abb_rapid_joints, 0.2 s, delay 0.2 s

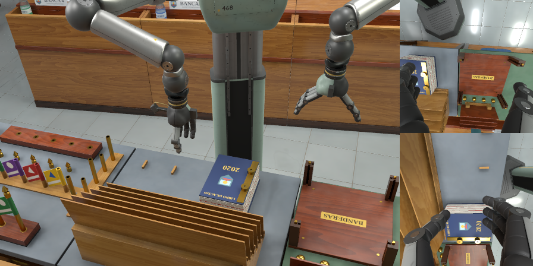R joints 98 49 -120 124 -67 -9 0, 409 -236 224, 1 0 -100, -95 32 -1, 60, tips 0 -39 145, 23 37 147, 0 38 147, -23 38 147. L joints 108 49 -115 124 -72 5 51, 427 224 303, -2 -3 -100, 38 92 -4, 126, tips 0 93 134, 23 -90 136, 0 -91 136, -23 -91 135. Torso joints 894. Base. Camera 1560 -166 1165, -78 -1 -62, 4 100 -6
T_ROB_R: MoveAbsJ [97.9,49.1,-119.7,123.7,-66.9,-9.1,0.0], vmax, fine, tool0;
T_ROB_R: g_MoveTo 59.9;
T_ROB_R: Set_thumb [0.0,-39.3,145.1];
T_ROB_R: Set_index [23.0,37.5,146.7];
T_ROB_R: Set_middle [0.0,38.3,146.8];
T_ROB_R: Set_ring [-23.0,37.6,146.5];
T_ROB_L: MoveAbsJ [107.5,49.2,-115.2,124.3,-72.3,4.5,50.6], vmax, fine, tool0;
T_ROB_L: g_MoveTo 126.1;
T_ROB_L: Set_thumb [0.0,92.6,134.2];
T_ROB_L: Set_index [23.0,-90.4,135.9];
T_ROB_L: Set_middle [0.0,-90.7,135.8];
T_ROB_L: Set_ring [-23.0,-90.6,135.5];
Set_torso [893.7];
Set_base [0.0,0.0,0.0];

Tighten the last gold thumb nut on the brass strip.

Stop;
